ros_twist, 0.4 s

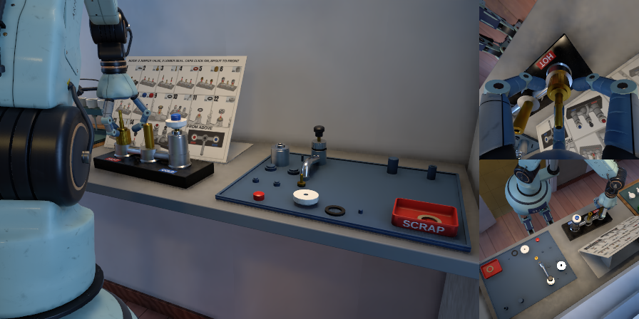R 360 281 89, 0 0 -100, 95 31 0, 45, tips 0 -31 133, 26 15 132, -27 15 133. Base. Camera -257 -404 308, 83 46 -32, 48 -88 -2

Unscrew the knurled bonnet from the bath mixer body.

twist: {linear: {x: 0.000, y: 0.000, z: -0.024}, angular: {x: 0.00, y: 0.00, z: -0.05}}
gripper: {position: 0.045}
thumb: {thumb_x: 0.000, thumb_y: 0.000, thumb_z: 0.000}
index: {index_x: 0.000, index_y: 0.000, index_z: 0.000}
middle: {middle_x: 0.000, middle_y: 0.000, middle_z: 0.000}
cmd_vel: {linear: {x: 0.000, y: 0.000}, angular: {z: 0.000}}
